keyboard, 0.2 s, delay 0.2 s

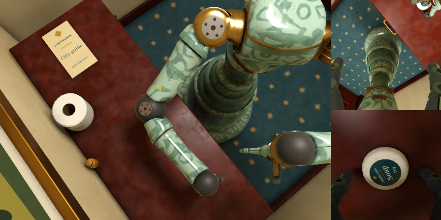R 115 935 -35, 0 100 0, 14 0 -99, 70, tips 0 -41 96, 0 40 97. L 246 691 38, 0 100 0, -99 0 12, 83, tips 0 50 96, 0 -49 97. Camera 957, 1 98 21, 100 -1 0

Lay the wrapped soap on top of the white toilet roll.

R> d1 x2 thumb 0 4 0 index 0 -3 0
